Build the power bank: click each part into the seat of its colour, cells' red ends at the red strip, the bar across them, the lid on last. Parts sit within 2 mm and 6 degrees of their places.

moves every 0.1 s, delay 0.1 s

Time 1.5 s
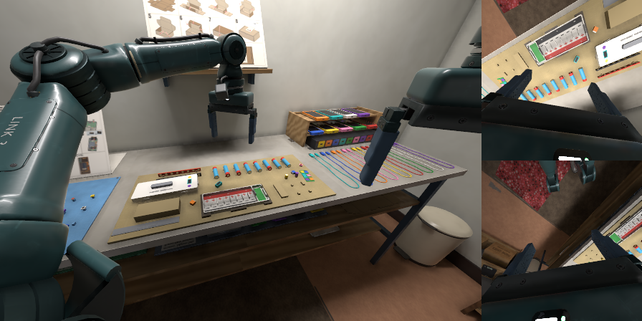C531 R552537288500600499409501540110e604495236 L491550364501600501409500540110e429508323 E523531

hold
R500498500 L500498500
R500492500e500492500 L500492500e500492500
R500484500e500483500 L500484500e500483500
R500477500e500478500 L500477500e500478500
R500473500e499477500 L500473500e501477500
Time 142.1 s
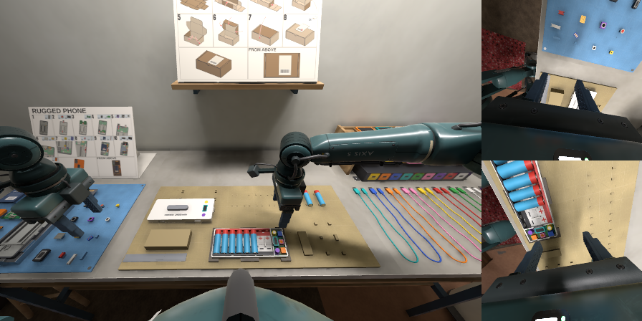C538 R527605323499600499499501600079e597534298 L402593308500600501500499600053e362541245 E500538

R546510535e516505488
R545514534e513506490
R541517532e508508494
R535517527
R525513520
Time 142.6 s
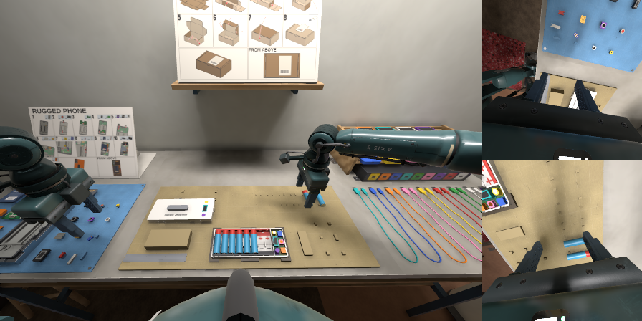C538 R550610341499600500499500600079e605537292 L402593308500600501500499600053e362541245 E500538

R515508512
R507504506
hold
hold
hold
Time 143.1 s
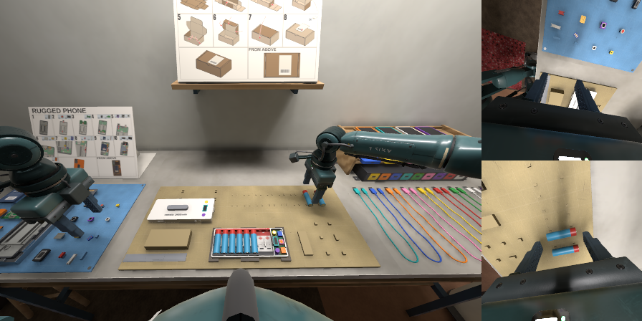C538 R558614347500600500499500600079e606539292 L402593308500600501500499600053e362541245 E500538

hold
R500506500
R500511500499500500500
R500513499
R499511500
R499509500
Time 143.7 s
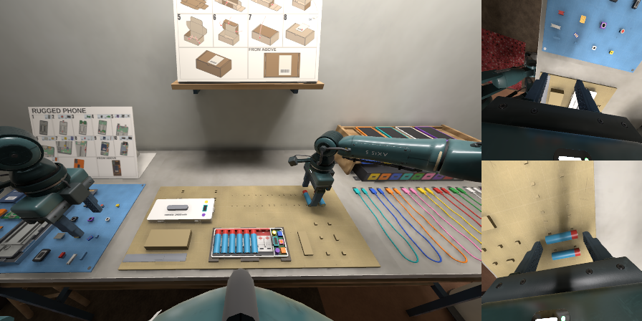C538 R558618347500600499499501600079e605541292 L402593308500600501500499600053e362541245 E500538

R500506500
R500503500
R500502500500500500472
R500501500
hold
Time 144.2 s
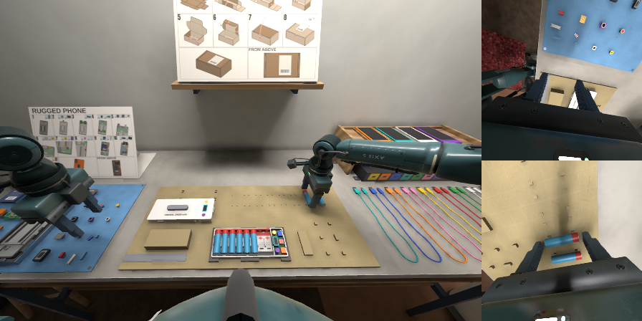C538 R558621347500600499499501600072e605542293 L402593308500600501500499600053e362541245 E500538

hold
hold
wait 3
R500494500
R499487499
R493479494
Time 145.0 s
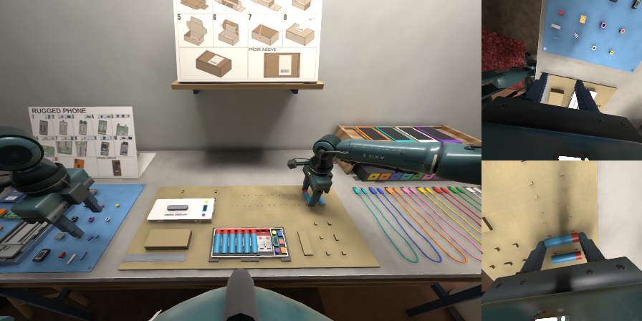C538 R558620347500600499499501600064e605542293 L402593308500600501500499600053e362541245 E500538

R484475486
R469477474
R456483462
R449489457e488488509
R449495456
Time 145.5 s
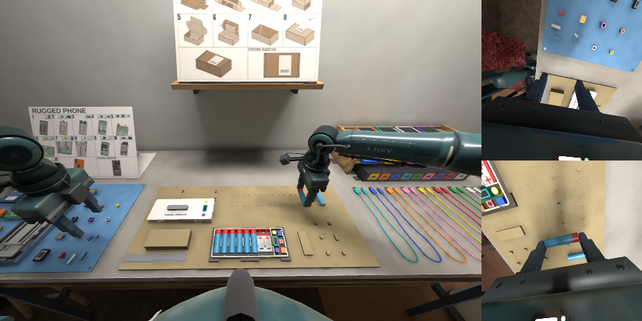C538 R546609336500600499499501600064e605537293 L402593308500600501500499600053e362541245 E500538

R449502456
R450509457
R454513461
R460514466
R472511476
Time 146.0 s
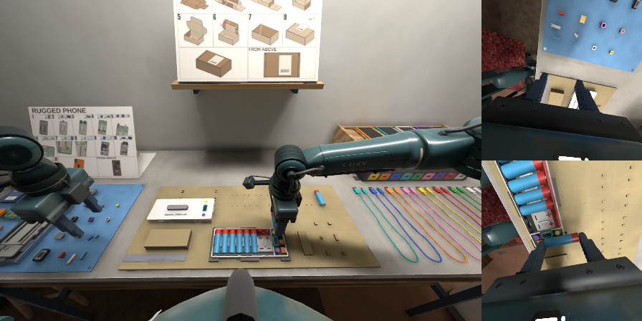C538 R520611314500600499499501600064e592536302 L402593308500600501500499600053e362541245 E500538

R483508485
R493504493
hold
R500500500
hold
hold
